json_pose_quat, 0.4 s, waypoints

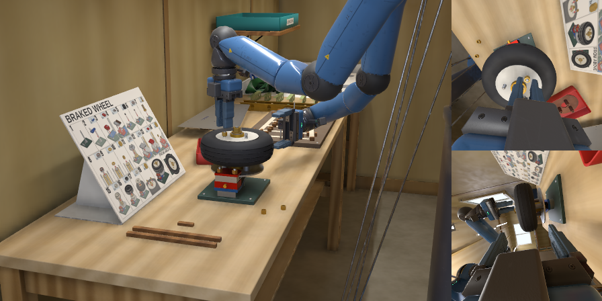R 389 -243 129, 41 91 0, 0 0 -100, 88. L 509 -33 198, 0 0 -100, 79 -61 0, 18. Camera 179 1456 556, 21 -94 -28, -98 -21 -1
{"right": {"position": [0.389, -0.243, 0.129], "rotation": [0.692, -0.691, 0.150, -0.147], "gripper": 0.088}, "left": {"position": [0.509, -0.033, 0.198], "rotation": [0.001, -0.898, -0.440, 0.001], "gripper": 0.018}}

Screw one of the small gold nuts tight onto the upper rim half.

{"right": {"position": [0.388, -0.243, 0.129]}, "left": {"position": [0.508, -0.033, 0.198], "rotation": [0.000, -0.629, -0.777, -0.002]}}
